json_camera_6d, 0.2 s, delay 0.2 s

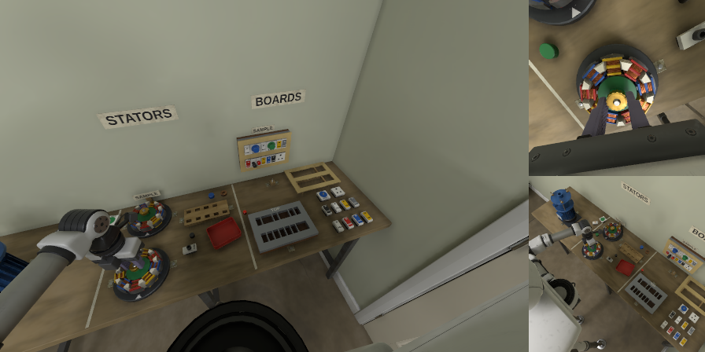R -397 270 564, -1 73 68, 100 -5 6, 30. Base. Camera 652, 0 -73 -68
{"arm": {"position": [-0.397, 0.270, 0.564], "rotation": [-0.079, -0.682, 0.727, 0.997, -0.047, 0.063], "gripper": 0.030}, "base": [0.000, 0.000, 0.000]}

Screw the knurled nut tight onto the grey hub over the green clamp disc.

{"arm": {"position": [-0.397, 0.269, 0.563], "rotation": [0.683, -0.497, 0.536, 0.731, 0.469, -0.496], "gripper": 0.000}, "base": [0.000, 0.000, 0.000]}
